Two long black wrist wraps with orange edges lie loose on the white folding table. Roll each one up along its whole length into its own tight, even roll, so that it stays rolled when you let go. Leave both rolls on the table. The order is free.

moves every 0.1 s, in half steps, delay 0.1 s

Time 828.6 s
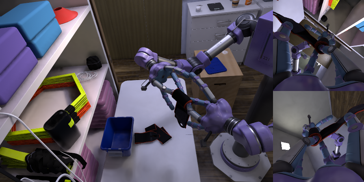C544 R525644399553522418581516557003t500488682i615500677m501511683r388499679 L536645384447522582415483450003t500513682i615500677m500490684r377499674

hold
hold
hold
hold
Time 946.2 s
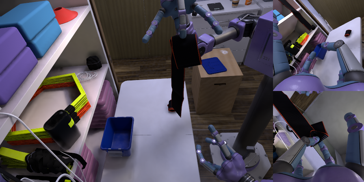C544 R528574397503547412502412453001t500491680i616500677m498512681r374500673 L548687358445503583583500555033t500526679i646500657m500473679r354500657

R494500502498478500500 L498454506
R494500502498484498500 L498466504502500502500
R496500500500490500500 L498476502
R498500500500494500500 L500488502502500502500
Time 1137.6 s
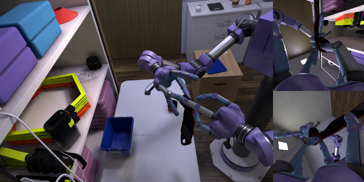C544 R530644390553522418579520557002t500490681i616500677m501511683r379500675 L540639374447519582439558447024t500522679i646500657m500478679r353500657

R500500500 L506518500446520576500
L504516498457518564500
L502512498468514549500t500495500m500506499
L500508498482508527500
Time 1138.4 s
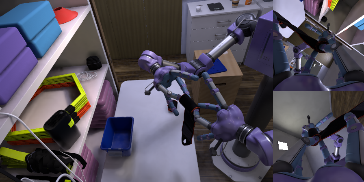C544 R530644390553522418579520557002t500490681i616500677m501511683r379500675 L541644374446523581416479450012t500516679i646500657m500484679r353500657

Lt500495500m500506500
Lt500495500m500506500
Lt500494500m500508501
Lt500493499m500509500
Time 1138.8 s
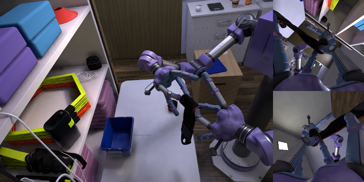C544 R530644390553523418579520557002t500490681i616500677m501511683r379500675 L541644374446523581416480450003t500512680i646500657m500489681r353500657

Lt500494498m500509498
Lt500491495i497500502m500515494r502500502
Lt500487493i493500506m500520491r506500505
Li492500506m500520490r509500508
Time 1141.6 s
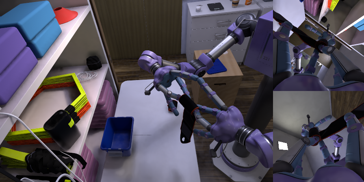C544 R530644390553523418579520557002t500490681i616500677m501511683r379500675 L541644373446523581416480450001t500512682i616500677m500492683r376500674

hold
hold
hold
hold
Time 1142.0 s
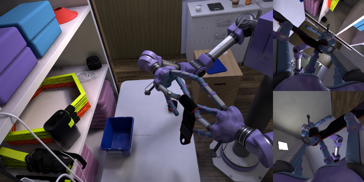C544 R530644390553523418579520557002t500490681i616500677m501511683r379500675 L541644373446523581416480450001t500512682i616500677m500492683r376500674

hold
hold
hold
hold
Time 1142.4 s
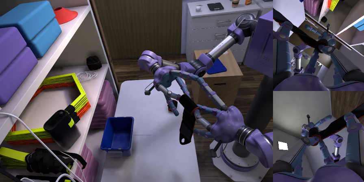C544 R530644390553523418579520557002t500490681i616500677m501511683r379500675 L541644373446523581416480450001t500512682i616500677m500492683r376500674

hold
hold
hold
hold
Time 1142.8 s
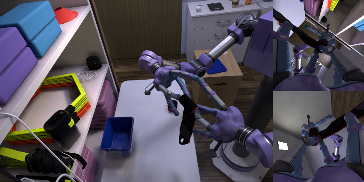C544 R530644390553523418579520557002t500490681i616500677m501511683r379500675 L541644373446523581416480450001t500512682i616500677m500492683r376500674

hold
hold
hold
hold
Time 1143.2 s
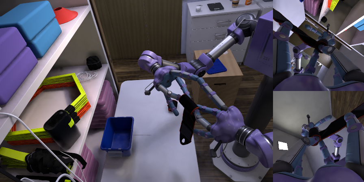C544 R530644390553523418579520557002t500490681i616500677m501511683r379500675 L541644373446523581416480450001t500512682i616500677m500492683r376500674

hold
hold
hold
hold
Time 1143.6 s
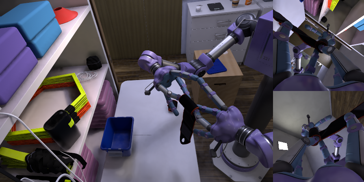C544 R530644390553523418579520557002t500490681i616500677m501511683r379500675 L541644373446523581416480450001t500512682i616500677m500492683r376500674

hold
hold
hold
hold
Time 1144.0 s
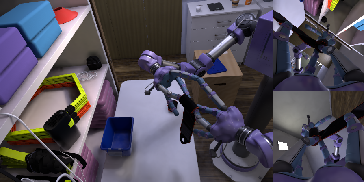C544 R530644390553523418579520557002t500490681i616500677m501511683r379500675 L541644373446523581416480450001t500512682i616500677m500492683r376500674

hold
hold
hold
hold
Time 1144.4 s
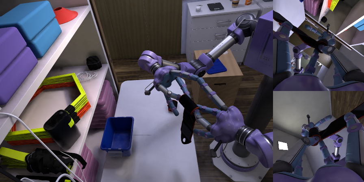C544 R530644390553523418579520557002t500490681i616500677m501511683r379500675 L541644373446523581416480450001t500512682i616500677m500492683r376500674

hold
hold
hold
hold
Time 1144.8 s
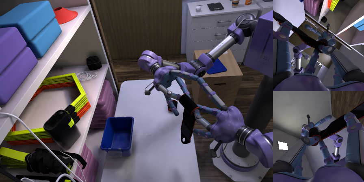C544 R530644390553523418579520557002t500490681i616500677m501511683r379500675 L541644373446523581416480450001t500512682i616500677m500492683r376500674

hold
hold
R500498500511506481500 L500496502513496481500
R500494500525512460500 L500492502525490462500
R500490498539516441500 L500488502538484443500
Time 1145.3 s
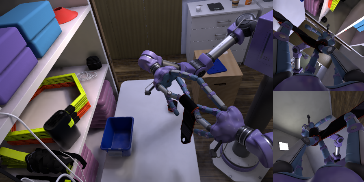C544 R530644390553522418581514557002t500490681i616500677m501511683r379500675 L541644373447523582415486449001t500512682i616500677m500491683r376500674

R500488496546518428500 L498488500546480428500
R498490494548520416500 L496488498558480421500
R494492494547520406500 L494490498568480420500
R492492495547518406500 L492492495570480420500
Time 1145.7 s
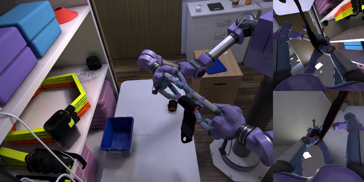C544 R530642389553521418582464544001t500490681i616500677m501511683r379500675 L541641373447523582426535442001t500512682i616500677m501492683r376500674

R489494493549516410500 L489494493564482419500
R487494493551516414500 L487494493558484419500
R487496491554514418500 L487494493556486419500
R487498491554514418500 L487498491556486417500
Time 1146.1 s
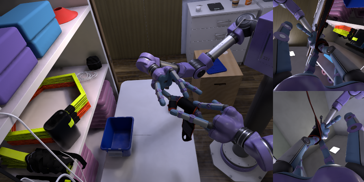C544 R528640388554514417534406507001t500490680i616500677m502511683r379500675 L538639372446515583480593471001t500512682i616500677m502492683r376500674

R487500491554514418500 L485500491556486417500
R489504493556514417500 L487504491554484418500
R489506493556514423500 L487506493548484418500
R491506493558516427500 L489508493544484418500
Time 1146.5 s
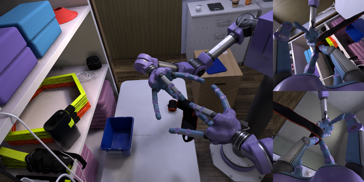C544 R525640386554514417473409468001t500490680i616500677m503511683r379500675 L535639370446514583540591511001t500512682i616500677m503492683r376500674

R492506495559516429500 L492508495542484418500
R494510496557518429500 L494510494542482418500
R496512496557520429500 L496512496544480420500
R498512498556520423500 L498514498548478420500
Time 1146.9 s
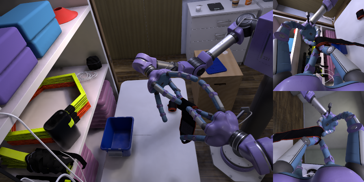C544 R523642385553520418430456444001t500491680i616500677m503511683r379500675 L534641369446521582580544541001t500512682i616500677m504492683r376500674

R498514500554522420500 L500516498552478418500
R500518502554522418500 L502518498554478418500
R502516506554522416500 L504518502556478419500
R504514506549520410500 L508518503564478421500
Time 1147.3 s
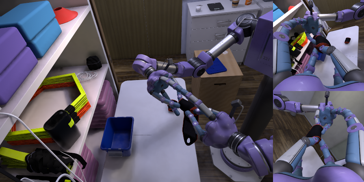C544 R523645385553522418416525452001t500491680i616500677m503511683r379500675 L533645368447523582578475558001t500512682i616500677m504492683r376500674

R507516508545520404500 L510518505572480420500
R511514507545518408500 L512512505566482423500
R511508507548514416500 L513508507558486423500
R511504507545510428500 L511504507547488430500
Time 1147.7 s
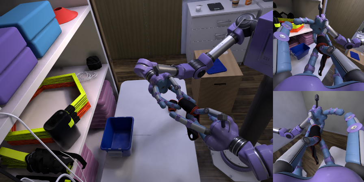C544 R524648386554514417450585482001t500491680i616500677m504511683r379500675 L535648369446515583536415539001t500512682i616500677m505492683r376500674

R508504505538508443500 L508504505538490443500
R506500504527506462500 L506502506525494462500
R502498502513504483500 L504500502513498483500
L500500500504500496500
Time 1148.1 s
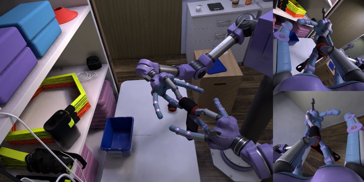C544 R526648387554514417490599510000t500491680i616500677m504511683r379500675 L537648370446514583495401514001t500512682i616500677m506492683r376500674

L500500500t500487493m494516493
Lt500489494i502500499m494512494r493500496
Lt500490495i507500497m494511495r490500494
R500500500500500498500 Li510500495r489500493
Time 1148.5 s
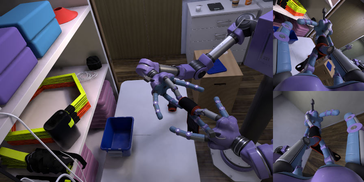C544 R526648387554514417492599511000t500491680i616500677m504511683r379500675 L538648370446514583493401512001t500511682i616500677m505491683r376500674

Li510500495r491500494
Li507500496m495513494
Li505500497r497500498
hold
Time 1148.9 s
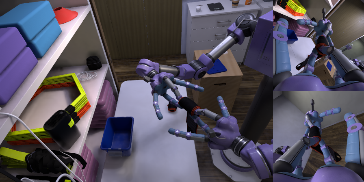C544 R526648387554513417493599511000t500491680i616500677m504511683r379500675 L538648370446514583493401512001t500511682i627500672m505490684r365500667

hold
hold
Li501500499r499500499
hold
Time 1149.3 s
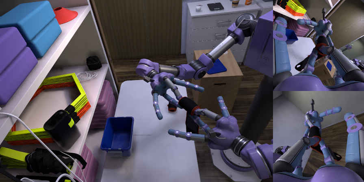C544 R526648387554513417493599511000t500491680i616500677m504511683r379500675 L538648370446514583493401512001t500511682i630500670m505490684r364500666

hold
hold
hold
hold
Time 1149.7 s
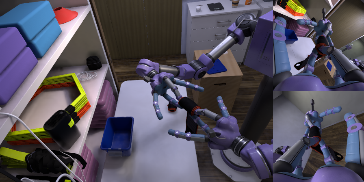C544 R526648387554513417493599511000t500491680i616500677m504511683r379500675 L538648370446514583493401512001t500511682i630500669m505490684r366500668

hold
hold
hold
hold
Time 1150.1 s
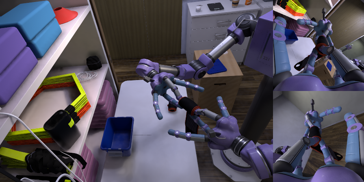C544 R526648387554513417493599511000t500491680i616500677m504511683r379500675 L538648370446514583493401512001t500511682i630500669m505490684r367500668

hold
hold
hold
hold
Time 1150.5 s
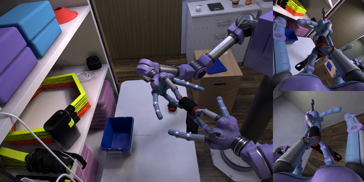C544 R526648387554513417493599511000t500491680i616500677m504511683r379500675 L538648370446514583493401512001t500511682i630500669m505490684r367500668

hold
hold
hold
hold
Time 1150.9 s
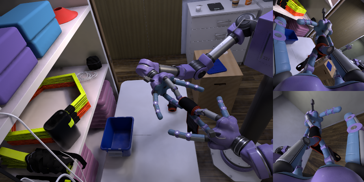C544 R526648387554513417493599511000t500491680i616500677m504511683r379500675 L538648370446514583493401512001t500511682i630500669m505490684r367500668

hold
hold
hold
hold
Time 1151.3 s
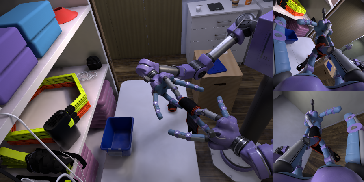C544 R526648387554513417493599511000t500491680i616500677m504511683r379500675 L538648370446514583493401512001t500511682i630500669m505490684r367500668

hold
hold
hold
hold
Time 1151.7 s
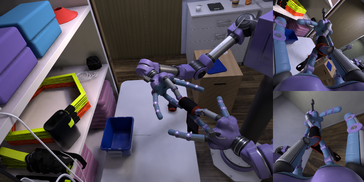C544 R526648387554513417493599511000t500491680i616500677m504511683r379500675 L538648370446514583493401512001t500511682i630500669m505490684r367500668

hold
hold
hold
hold
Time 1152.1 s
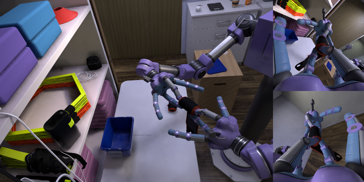C544 R526648387554513417493599511000t500491680i616500677m504511683r379500675 L538648370446514583493401512001t500511682i630500669m505490684r367500668

hold
hold
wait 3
R502500500t500509495i501500499m496483491r499500499
R502500498t500502497i512500494m496492494r490500494
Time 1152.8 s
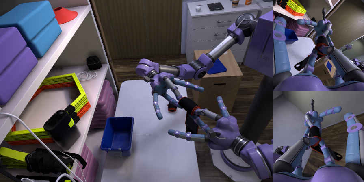C544 R526648387554513417493599511000t500491680i616500677m504511683r379500675 L538648370446514583493401512001t500511682i630500669m505490684r367500668

Rt500490500i517500491m496506497r481500488
R500502500498498504500t500488499i521500487m496512497r482500488
R496500500487496519500t500488499i516500489m497514498r488500491
R492498497475494538500t500491499i513500490m499509499
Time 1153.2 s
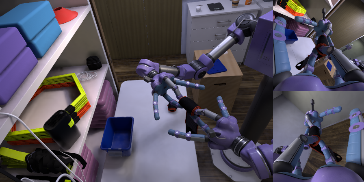C544 R526649387554514417492599511011t500484679i631500669m501514680r363500665 L538648370446514583493401512001t500511682i630500669m505490684r367500668

R490496495462492557500i509500492m500503500r495500496
R489492491454488572500r495500496 L500500500500500498500
R487488489451484586500m500499500r495500496
R485486487453482596500r496500496
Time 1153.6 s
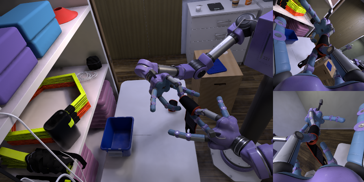C544 R525648387554514417461592490028t500476678i644500659m500523679r359500662 L538648370446514583493401512001t500511682i630500669m505490684r367500668

R487482489453482596500t500500501
R491480491451480590500t500501501r498500498
R498480494448478584500t500502501
R502480496448478582500t500502500
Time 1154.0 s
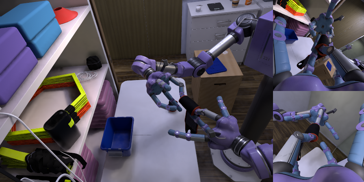C544 R522645384553521418417529453027t500475679i646500657m500522679r354500658 L538648370446515583492401512001t500511682i630500669m505490684r367500668

R504482498446480580500t500502500
R506482500444480577500
R508486503442482575500t500502499
R511488507440482573500
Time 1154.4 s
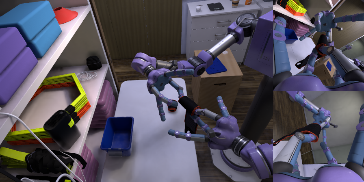C544 R523641383553521418429459443025t500477679i646500657m500522679r354500657 L538648370446515583492401512001t500511682i630500669m505490684r367500668

R513490509440484573500t500502499
R513492509440484577500
R515492509440484583500
R517496511442486585500
